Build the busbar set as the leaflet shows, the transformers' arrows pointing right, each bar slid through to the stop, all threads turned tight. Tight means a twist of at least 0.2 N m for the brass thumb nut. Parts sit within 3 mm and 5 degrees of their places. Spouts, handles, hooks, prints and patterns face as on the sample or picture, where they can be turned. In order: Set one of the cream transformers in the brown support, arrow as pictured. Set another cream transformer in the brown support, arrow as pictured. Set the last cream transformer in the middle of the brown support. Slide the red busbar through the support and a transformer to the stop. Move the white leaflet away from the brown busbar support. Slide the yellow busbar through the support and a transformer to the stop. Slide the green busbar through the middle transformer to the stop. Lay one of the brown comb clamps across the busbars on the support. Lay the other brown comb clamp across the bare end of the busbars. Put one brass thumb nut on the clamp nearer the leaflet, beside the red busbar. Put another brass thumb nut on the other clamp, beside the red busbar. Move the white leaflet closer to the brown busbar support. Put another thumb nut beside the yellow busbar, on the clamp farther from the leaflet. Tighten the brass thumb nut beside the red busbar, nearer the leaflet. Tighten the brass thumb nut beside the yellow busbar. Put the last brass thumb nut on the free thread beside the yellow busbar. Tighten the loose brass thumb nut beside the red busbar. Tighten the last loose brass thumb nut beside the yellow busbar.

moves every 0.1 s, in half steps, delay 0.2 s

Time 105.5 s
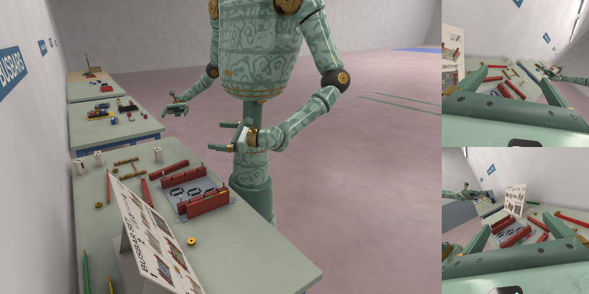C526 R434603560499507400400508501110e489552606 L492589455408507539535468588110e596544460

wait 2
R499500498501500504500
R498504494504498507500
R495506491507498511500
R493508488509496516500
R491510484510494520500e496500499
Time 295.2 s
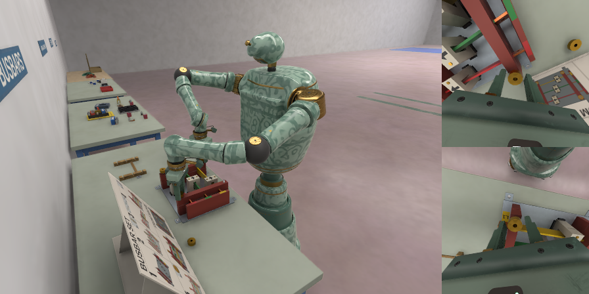C526 R472650518500600500582500443039e450555574 L457651447500600500480500402039e527592428

hold
hold
hold
hold
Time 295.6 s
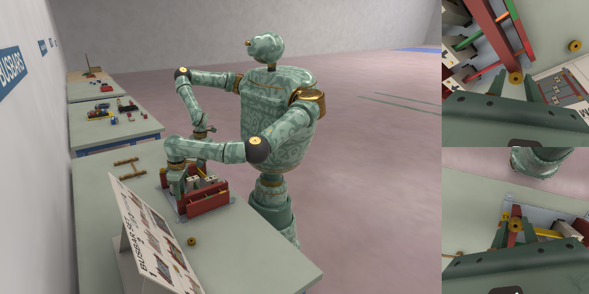C526 R472650518500600500582500443028e450555574 L456651447500600500481500402039e527592428

L502500499
R500498500500500500490
hold
R500498500500508500500 L502500501499508498500
R500498500500548500500 L502500501499546498490
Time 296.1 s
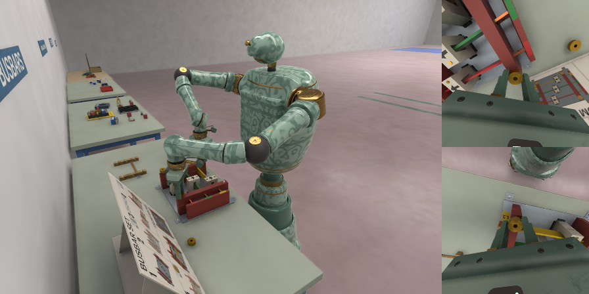C526 R472650518500600500582500443028e450555574 L456651447499600500480499402028e527592428

R500498500500588500500 L502500501500588500500
R500498500500604500500 L502500501500606500500
R500498500500608500500 L502500501500608500500
R500498500500608500500 L502500501500610500500
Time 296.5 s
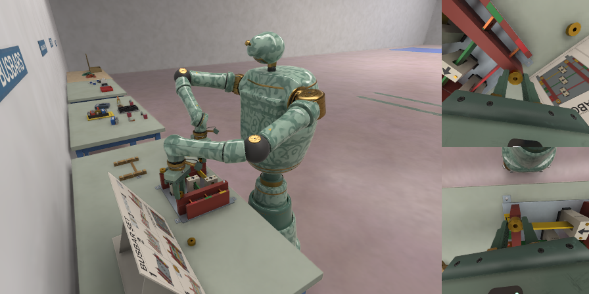C526 R472650518500600500549500413028e449558576 L456651447500600500440500420028e526589428

R500498500500608500500 L502500501500610500500
R500498500500608500500 L502500501500608500500
R500498500500608500500 L502500501500608500500
R501498502500608500500 L502500501500610500500
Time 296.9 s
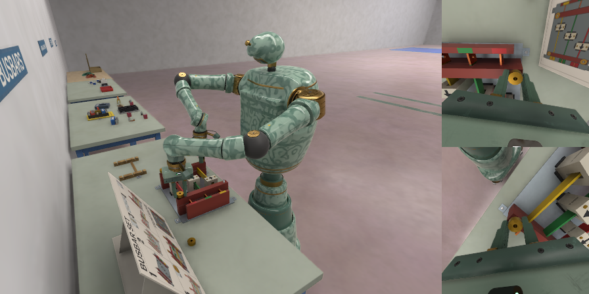C526 R472650518500600500468500405028e448565579 L457651447500600500400500491028e525585427

R501498502500608500500 L502500501500610500500
R501498502500608500500 L502500501500608500500
R501498502500610500500 L502500501500608500500
R501498502500608500500 L502500501500608500500
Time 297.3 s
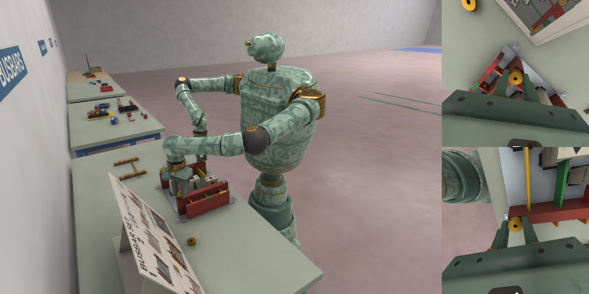C526 R472650518500600500408500460028e448571582 L457651447500600500427500568028e525581427

R501498502500608500500 L502500501500608500500
R501498502500608500500 L502500501500608500500
R502498501500608500500 L502500501500608500500
R502498501500608500500 L502500501500608500500
